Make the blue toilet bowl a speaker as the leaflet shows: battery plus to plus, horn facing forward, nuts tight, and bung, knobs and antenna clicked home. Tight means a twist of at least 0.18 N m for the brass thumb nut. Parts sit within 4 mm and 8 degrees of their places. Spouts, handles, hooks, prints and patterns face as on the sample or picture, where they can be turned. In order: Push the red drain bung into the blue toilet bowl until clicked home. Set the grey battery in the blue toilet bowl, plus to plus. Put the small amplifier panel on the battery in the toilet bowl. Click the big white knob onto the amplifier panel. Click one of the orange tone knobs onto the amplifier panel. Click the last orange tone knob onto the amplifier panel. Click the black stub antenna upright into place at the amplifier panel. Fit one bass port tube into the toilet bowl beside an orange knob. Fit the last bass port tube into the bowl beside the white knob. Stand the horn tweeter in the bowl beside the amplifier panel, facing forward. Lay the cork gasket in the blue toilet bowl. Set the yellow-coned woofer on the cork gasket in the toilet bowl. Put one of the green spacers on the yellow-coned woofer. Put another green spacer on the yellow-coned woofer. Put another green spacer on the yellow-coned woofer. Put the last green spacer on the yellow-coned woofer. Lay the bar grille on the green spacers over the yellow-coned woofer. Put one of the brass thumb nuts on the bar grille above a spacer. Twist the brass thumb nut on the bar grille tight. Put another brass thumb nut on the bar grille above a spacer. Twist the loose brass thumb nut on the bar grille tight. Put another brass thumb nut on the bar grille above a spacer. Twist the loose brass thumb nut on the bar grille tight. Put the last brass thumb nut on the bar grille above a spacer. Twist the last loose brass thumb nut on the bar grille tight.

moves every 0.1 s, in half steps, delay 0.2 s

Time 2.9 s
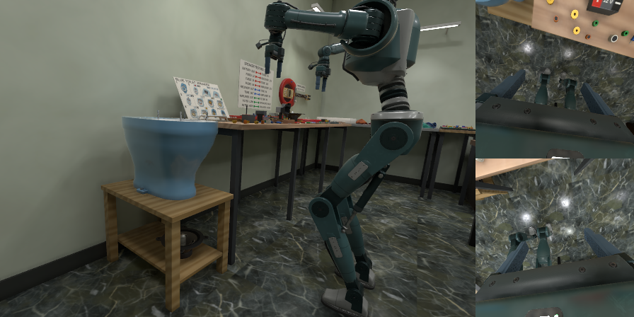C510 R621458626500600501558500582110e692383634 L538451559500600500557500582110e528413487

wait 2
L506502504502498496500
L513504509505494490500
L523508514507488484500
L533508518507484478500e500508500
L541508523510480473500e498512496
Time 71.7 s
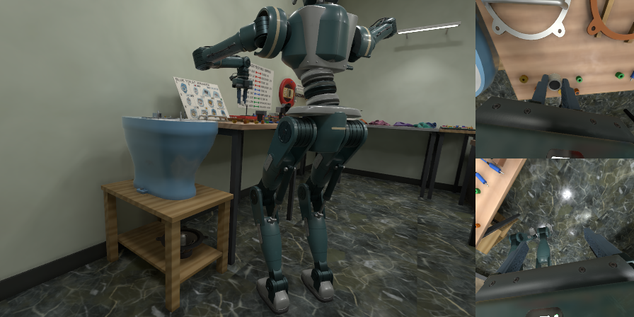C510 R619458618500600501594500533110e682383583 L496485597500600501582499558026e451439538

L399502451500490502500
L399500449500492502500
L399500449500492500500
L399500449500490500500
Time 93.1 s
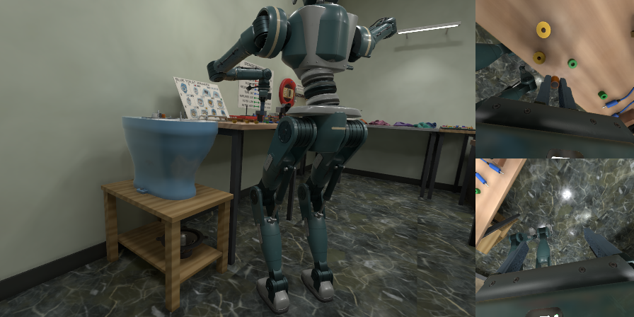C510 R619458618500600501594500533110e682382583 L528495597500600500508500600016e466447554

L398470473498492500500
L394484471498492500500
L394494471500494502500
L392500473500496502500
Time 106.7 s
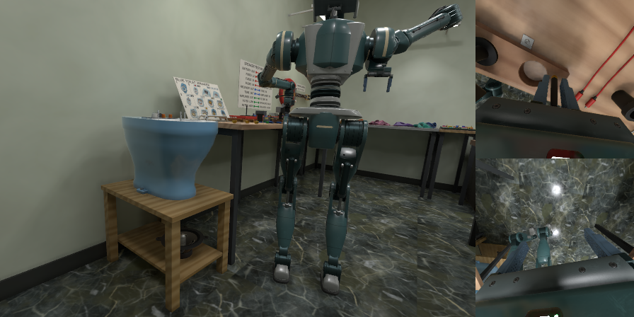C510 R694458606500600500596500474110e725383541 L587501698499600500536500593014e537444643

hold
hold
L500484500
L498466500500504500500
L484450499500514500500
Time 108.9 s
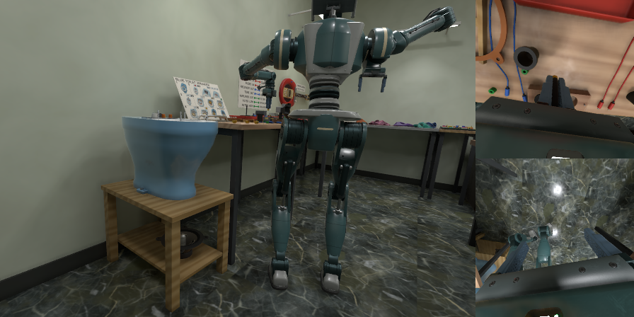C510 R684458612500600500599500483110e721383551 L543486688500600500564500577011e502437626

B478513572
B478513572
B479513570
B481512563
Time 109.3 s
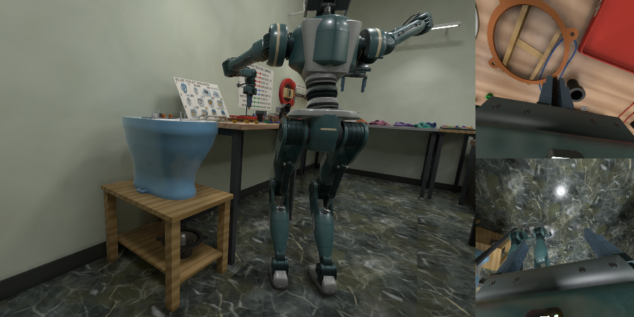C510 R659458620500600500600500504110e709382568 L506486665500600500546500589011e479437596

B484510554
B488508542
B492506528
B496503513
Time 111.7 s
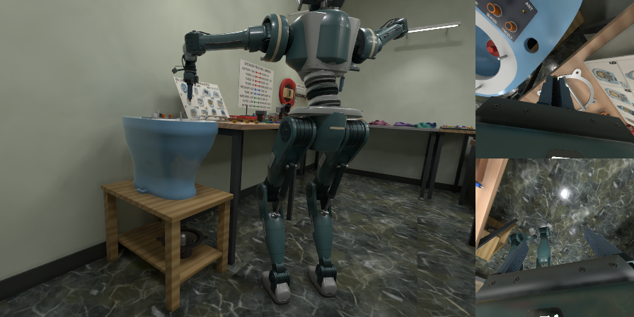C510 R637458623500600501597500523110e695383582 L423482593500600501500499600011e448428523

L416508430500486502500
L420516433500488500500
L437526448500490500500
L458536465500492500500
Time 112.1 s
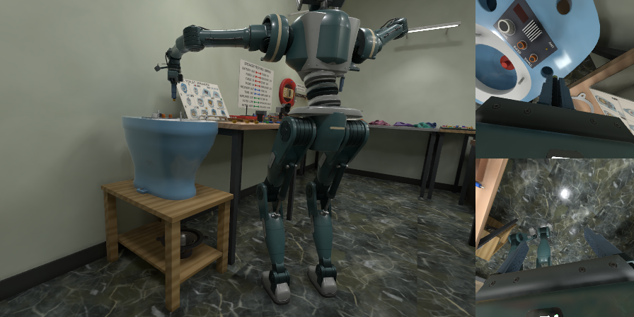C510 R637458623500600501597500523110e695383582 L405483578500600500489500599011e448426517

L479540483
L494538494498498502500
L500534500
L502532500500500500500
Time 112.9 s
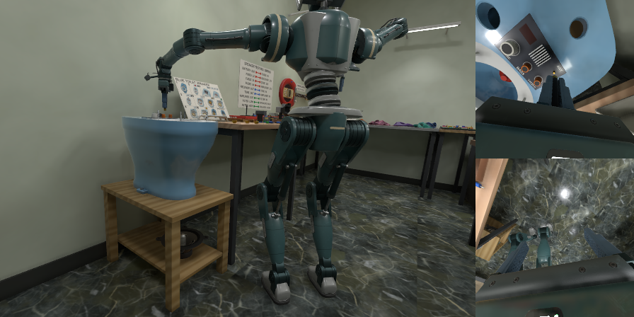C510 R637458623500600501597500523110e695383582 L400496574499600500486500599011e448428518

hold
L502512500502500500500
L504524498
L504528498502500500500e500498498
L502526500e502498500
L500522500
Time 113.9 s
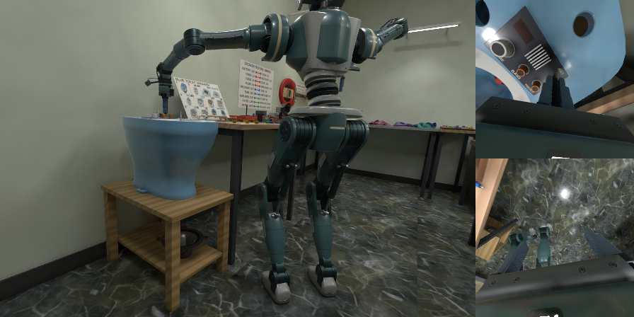C510 R637458623500600501597500523110e695382582 L400502573499600502485498599011e448429518

L500542500
L500544500
hold
L500538500
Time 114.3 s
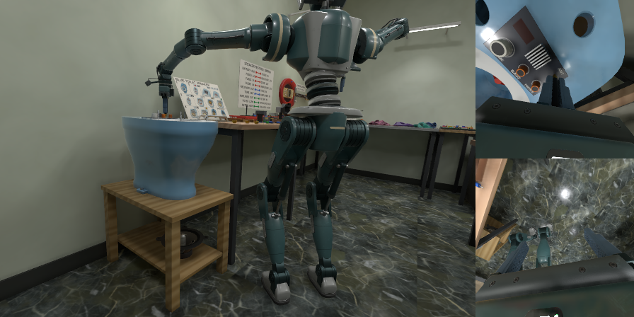C510 R638458623500600501597500523110e695382582 L400502573498600502485497599011e448429518

L500532500
L500524500
L500518500
hold
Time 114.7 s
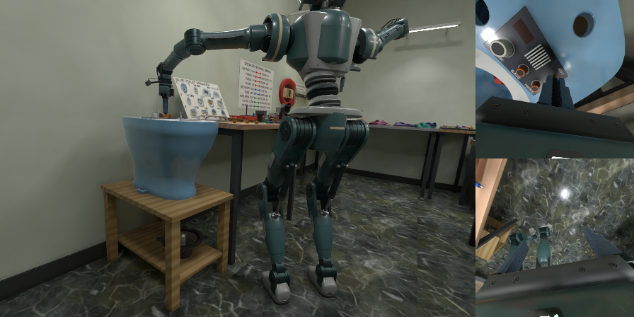C510 R637458623500600501597500523110e695383582 L400502573499600502485498599011e448429518

hold
hold
L500506500
L500496500
L500482500
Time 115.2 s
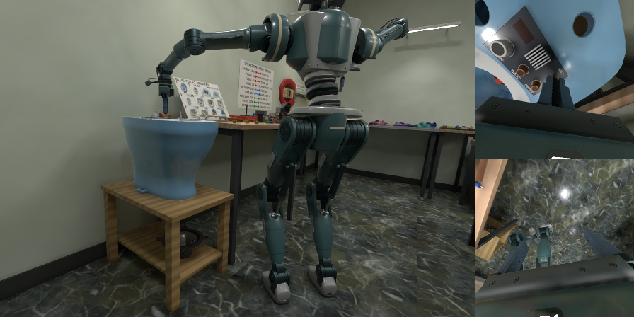C510 R637458623500600501597500523110e695383582 L400502573499600501486498599011e448429518

L500470500
L500470500
L500476500
L500486500
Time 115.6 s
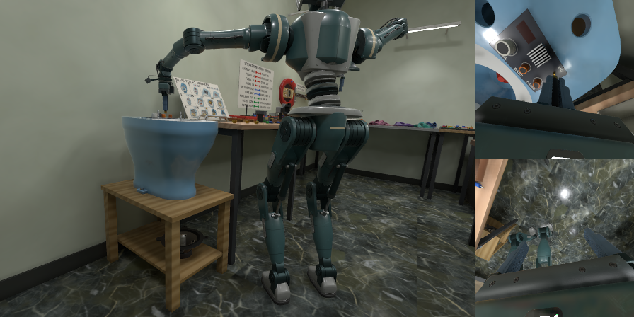C510 R637458623500600501597500523110e695382582 L401498573499600501486499599011e448427517

L500494500
hold
hold
hold
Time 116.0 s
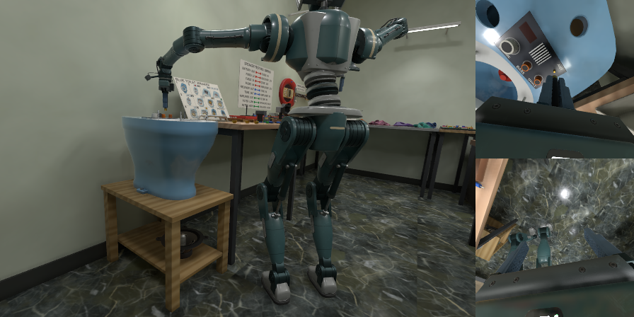C510 R637458623500600501597500523110e695382582 L400496573499600501486499599011e448427516

hold
hold
L500502500
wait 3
L500514500
L500526500498500502500
L500530500
L500526500
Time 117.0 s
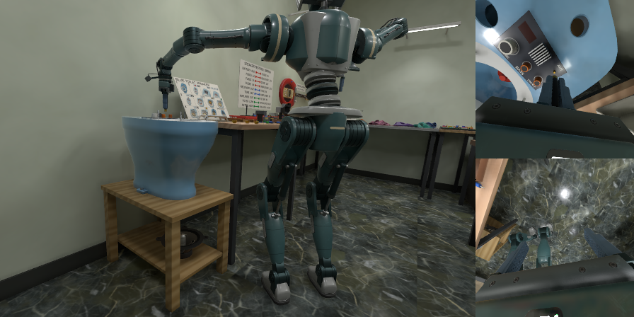C510 R637458623500600501597500523110e695382582 L401499573499600501486499599011e448428517

L500522500
L500520502
L500522500
L500530500
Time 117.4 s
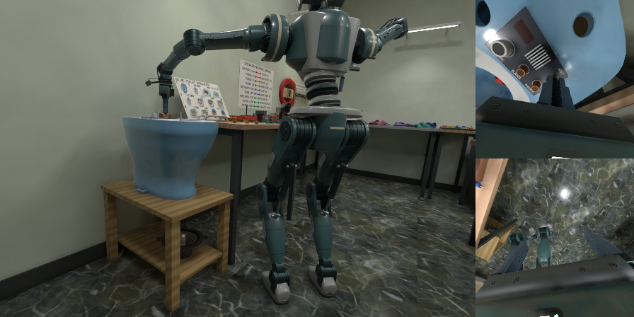C510 R637458623500600501597500523110e695382582 L400502573498600500485499599011e448429518

L500538500
L500546500
hold
hold
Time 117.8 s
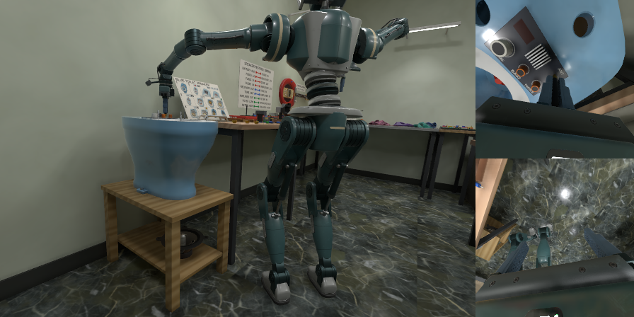C510 R638458623500600501597500523110e695382582 L400502573497600501485498599011e448429519

L500540500
L500534500
L500526500
L500520500
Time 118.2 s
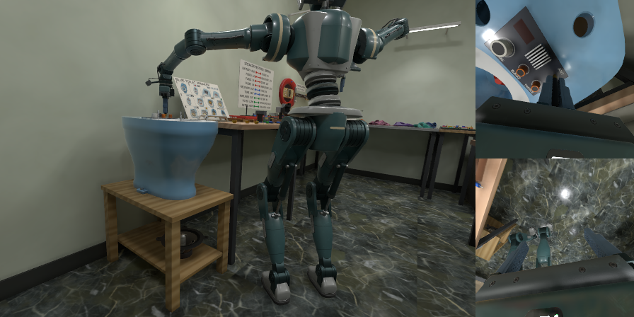C510 R637458623500600501597500523110e695383582 L400502573498600501485499599011e448429518

hold
hold
hold
L500508502
L500498500
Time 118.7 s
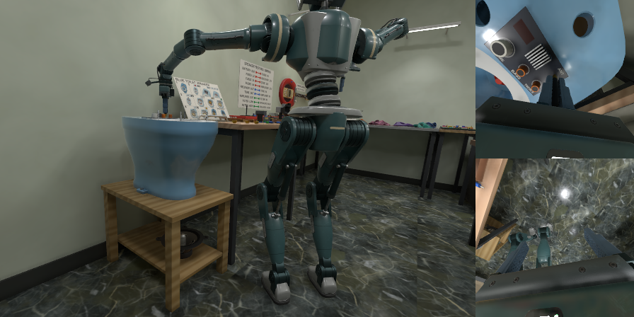C510 R637458623500600501597500523110e695383582 L400502573498600501485499599011e448429518

L500486502
L500472502
L500468500
L500476498
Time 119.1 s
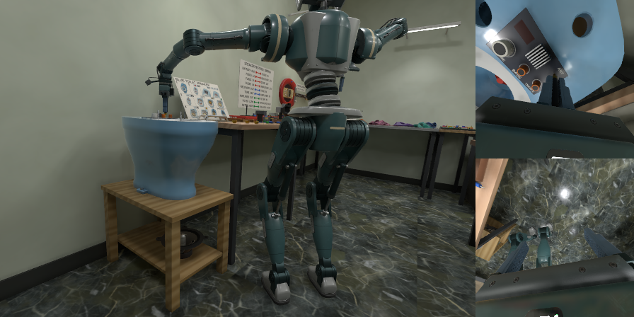C510 R637458623500600501597500523110e695383582 L400499574498600500486499599011e448428517

L500486500
hold
hold
hold
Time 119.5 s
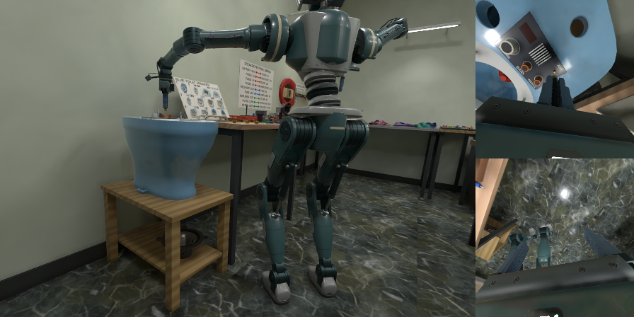C510 R637458623500600501597500523110e695382582 L401496573498600500486499599011e448427517

hold
L500514500
L500526500
L500528500
L500524498
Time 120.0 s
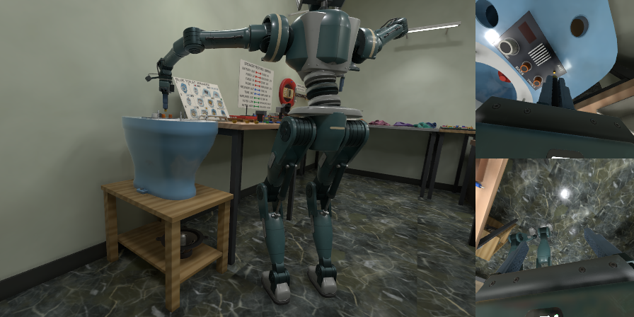C510 R637458623500600501597500523110e695382582 L401498574498600500486499599011e448428517

L500522498
L500522500
L500520500
L500528500500500500500
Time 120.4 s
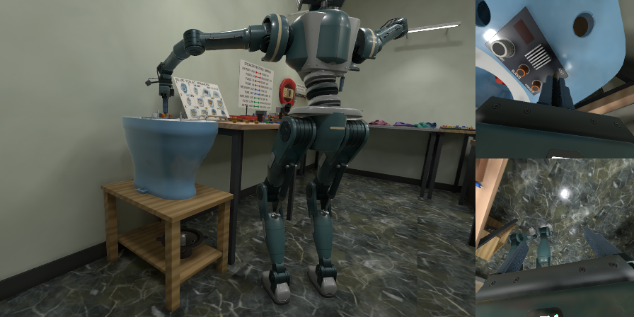C510 R637458623500600501597500523110e695382582 L400502573498600501485499599011e448429518

L500536500
L500542500
L500544500
hold
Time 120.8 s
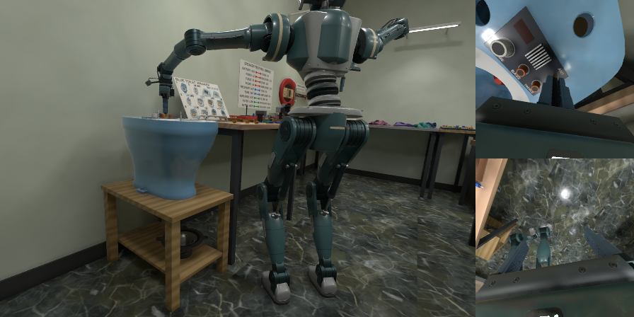C510 R638458623500600501597500523110e695382582 L400502573497600502485498599011e448430518

L500538500
L500532500
L500524500
L500518502
hold
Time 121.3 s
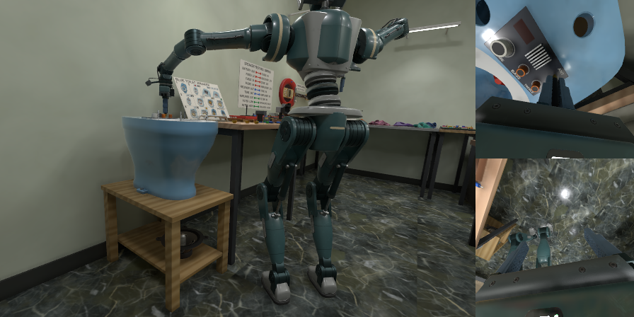C510 R637458623500600501597500523110e695383582 L400502573498600501485499599011e448429518

hold
L500516500
hold
L498504502
hold
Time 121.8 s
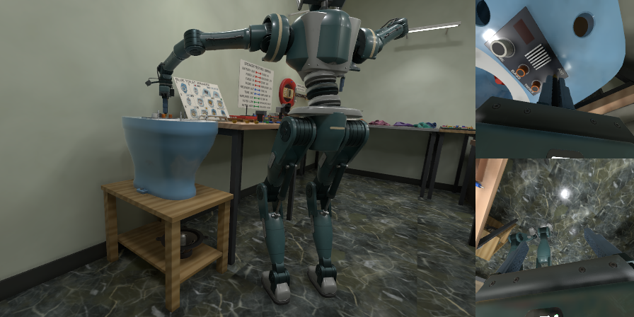C510 R637458623500600501597500523110e695382582 L400502573498600501485499599011e448429518

hold
hold
L500500500
hold
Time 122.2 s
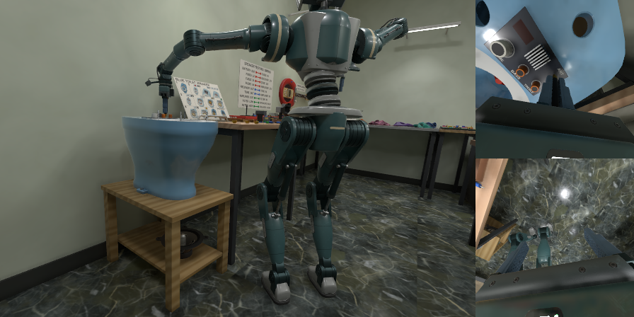C510 R637458623500600501597500523110e695382582 L400502574498600501485499599011e448430518

hold
hold
L500500500500500500510
hold
hold
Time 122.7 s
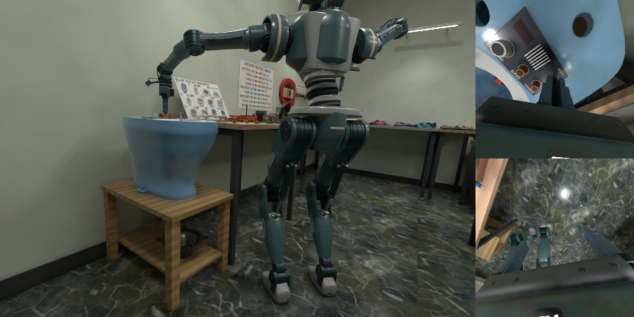C510 R637458623500600501597500523110e695382582 L400502574498600501485499599012e448429518

hold
hold
L500498500
L502494500
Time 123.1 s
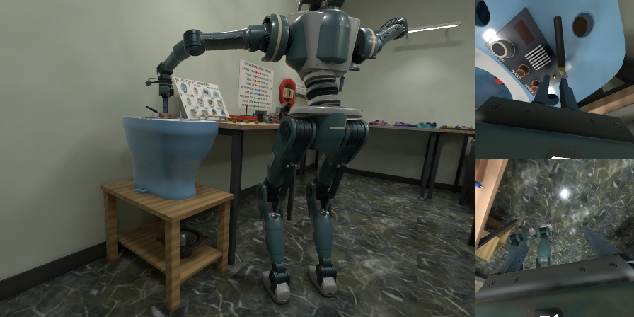C510 R637458623500600501597500523110e695382582 L400502574498600501485499599021e448429518

L500478500
L500460500500500498500
L500450500
L498446500
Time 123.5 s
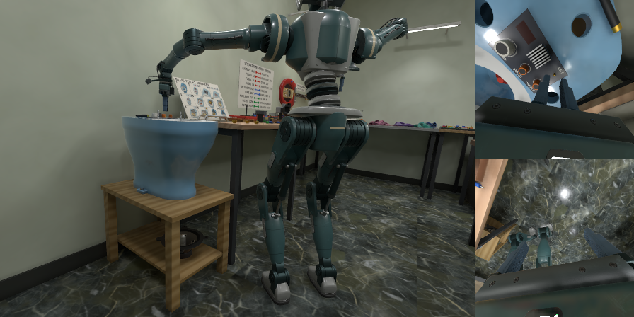C510 R637458623500600501597500523110e695382582 L400498574499600501485499599021e448428517

L498452498
L500462500498500498500
L500478500
hold
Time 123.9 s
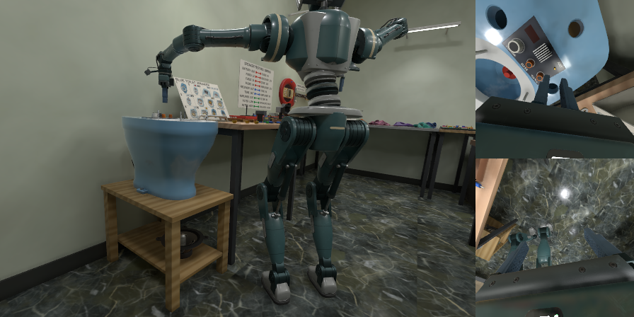C510 R637458623500600501597500523110e695382582 L400487573500600500485500599021e448426516

L500500500
L500500500500500500479
hold
hold
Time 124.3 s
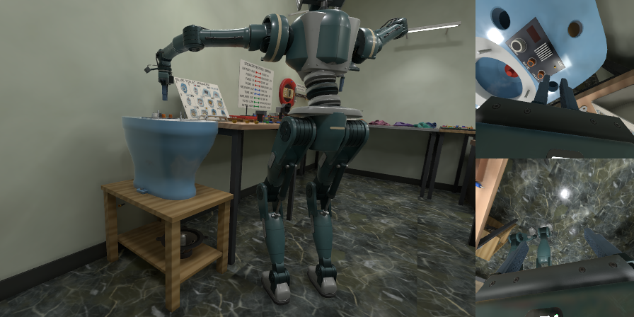C510 R637458623500600501597500523110e695382582 L400486573500600500485500599019e448426516

hold
hold
hold
L500504500
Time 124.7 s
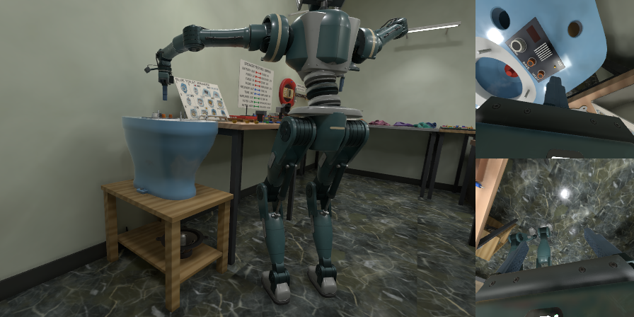C510 R637458623500600501597500523110e695382582 L400486573500600500485500599000e448426516

L500512500
L500522500
L500526500
L500526500
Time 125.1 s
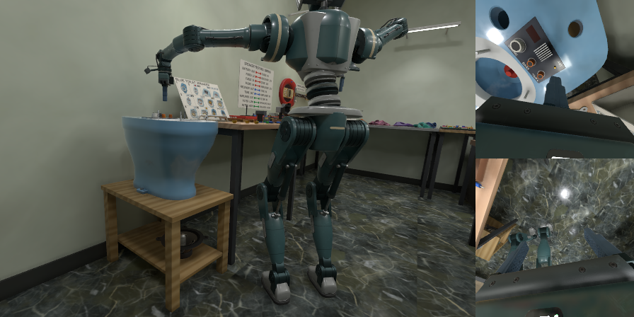C510 R637458623500600501597500523110e695382582 L400489573500600500485500599000e448426517

L500524500
L500522500
L500512500
hold
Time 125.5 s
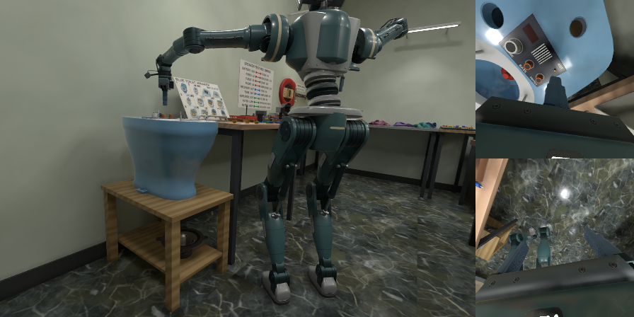C510 R637458623500600501597500523110e695382582 L400494573500600500485500599000e448428517

L500500500
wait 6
L500494500500494498540
L500490500500488496540
L500488506502480494540
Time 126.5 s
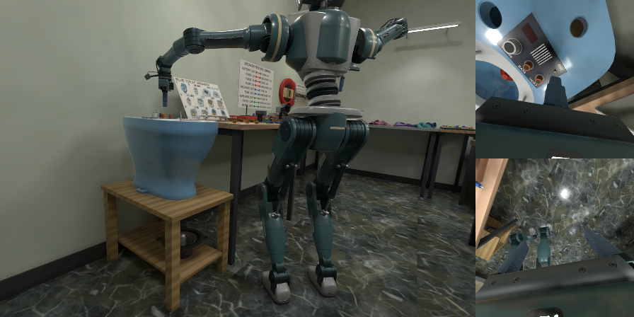C510 R637458623500600501597500523110e695382582 L400494573501600500482500598005e448428517

L501488512503472492540
L501494520503468492540
L498502524503466490540
L498506528505466490540
